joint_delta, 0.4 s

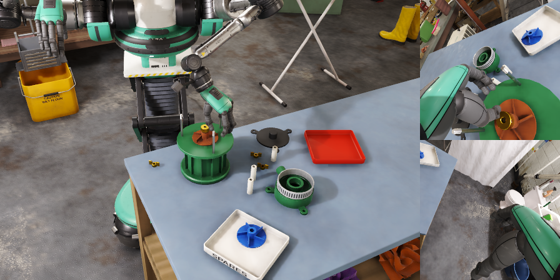R joints 128 82 -77 127 -84 98 -135, 363 -282 1239, 0 0 -100, 100 0 0, 96, tips 15 -12 123, 21 106 124, 4 106 125, -13 107 122, -28 104 102. L joints 124 31 -125 105 77 -84 122, 520 165 998, 0 0 -100, -64 -77 0, 30, tips 17 -27 124, 24 -73 126, 6 -73 126, -10 -40 66, -21 -39 60. Torso joints 280. Base. Camera 1574 -8 1782, -78 11 -61, 14 99 1

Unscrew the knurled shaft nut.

R500498500499499500501500 L490468523516513476541506t497507500i500500500m500500500r500500499l500500500 B500500500
